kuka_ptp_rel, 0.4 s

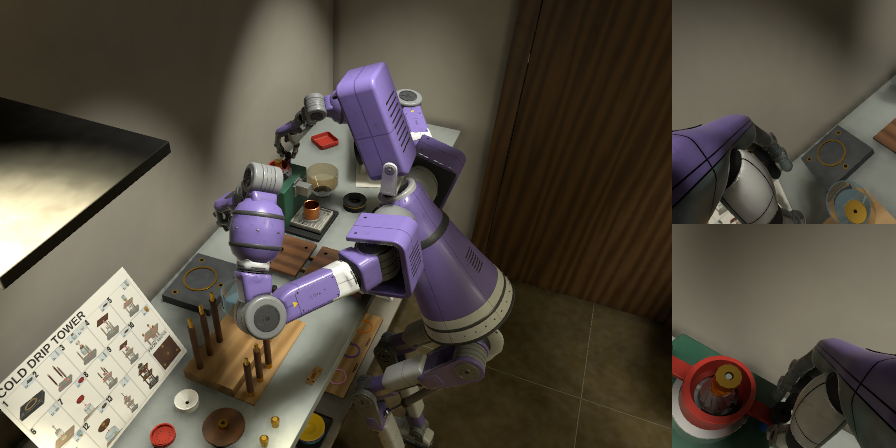R joints 135 67 -100 101 71 -65 45, 582 -332 217, -1 0 -100, 99 -11 -1, 24, tips 15 27 124, 24 66 125, 6 66 125, -10 41 61. L joints 108 60 -24 125 85 -115 44, 418 250 385, 0 0 -100, -99 15 0, 43, tips 15 -18 124, 24 -75 126, 6 -76 125, -10 -40 66. Torso joints 367. Base. Camera -230 1179 1313, 30 -71 -64, -92 -39 1

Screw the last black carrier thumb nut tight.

R: PTP_REL {A1 -5.38, A2 -0.96, A3 5.44, A4 -15.13, A5 32.68, A6 3.78, A7 -61.59}
R: GRIP(23.9)
R: SET_index({index_x -1.0, index_y -0.3, index_z 0.0})
R: SET_ring({ring_x 0.0, ring_y 0.3, ring_z 3.0})
L: PTP_REL {A1 -0.60, A2 0.25, A3 0.07, A4 0.25, A5 -0.10, A6 0.36, A7 -0.03}
L: GRIP(42.1)
SET_torso({t1 2.1})
